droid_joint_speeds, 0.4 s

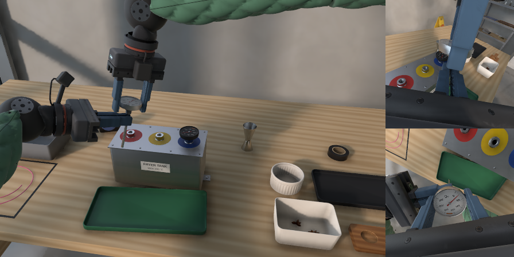R joints -46 137 47 94 129 -67 -127, 835 -279 286, 9 25 -96, -33 -91 -26, 52. L joints 81 12 -72 72 140 -59 114, 840 -267 254, -34 -90 -26, -94 35 0, 5. Torso joints 532. Camera 313 95 637, 56 -62 -55, -74 -67 1

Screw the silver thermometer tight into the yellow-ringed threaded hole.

[-0.01, 0.00, 0.00, -0.01, 0.01, 0.00, 0.00, 0.62, 0.00, 0.00, 0.00, 0.00, 0.00, 0.00, 0.01, 0.73, 0.000]
